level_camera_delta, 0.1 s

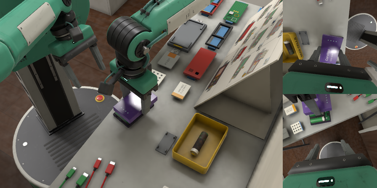R -173 630 565, 29 92 -28, -70 0 -71, 75. L -46 637 474, -1 100 -1, -70 0 71, 59. Camera 704, -4 79 62, 100 5 0

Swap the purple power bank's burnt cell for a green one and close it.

R500500500500500500500 L499506504503500501486
